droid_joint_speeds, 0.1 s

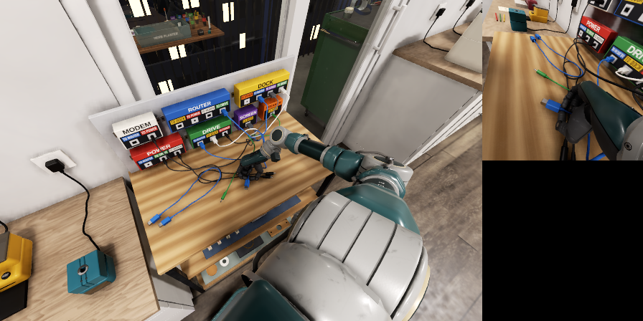R joints -12 60 -3 81 106 -61 -52, 383 -386 -1, -20 31 -93, 83 55 0, 0, tips 17 35 107, 19 58 108, 6 44 74, -10 40 66, -21 39 60. Torso joints 758. Base. Head -46 52. Camera 104 -60 672, 43 -44 -79, -72 -70 0

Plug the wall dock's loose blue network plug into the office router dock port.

[0.03, -0.02, -0.02, -0.04, -0.02, -0.01, -0.07, 0.99, 0.000, 0.000, 0.000, 0.000, 0.000, 0.000, 0.000, 0.000, 0.000, 0.000, 0.000, 0.000, 0.000, 0.000, 0.000, 0.000, 0.000, 0.000, 0.00, 0.00, 0.00]
